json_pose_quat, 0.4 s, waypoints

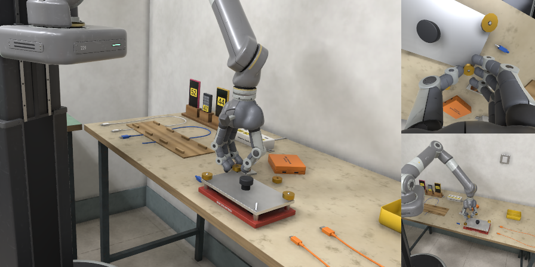R 515 161 66, 0 0 -100, -99 16 0, 22, tips 0 -22 176, 30 16 176, 0 23 178, -30 15 176. Base. Camera 874 -800 458, -42 86 -30, 89 46 5
{"arm": {"position": [0.515, 0.161, 0.066], "rotation": [0.001, -0.646, 0.763, 0.002], "gripper": 0.022, "thumb": [0.000, -0.022, 0.176], "index": [0.030, 0.016, 0.176], "middle": [0.000, 0.023, 0.178], "ring": [-0.030, 0.015, 0.176]}, "base": [0.000, 0.000, 0.000]}

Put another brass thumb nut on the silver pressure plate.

{"arm": {"position": [0.515, 0.161, 0.064], "rotation": [0.001, -0.534, 0.846, 0.001], "gripper": 0.007, "thumb": [0.000, -0.015, 0.173], "middle": [0.000, 0.013, 0.175]}}
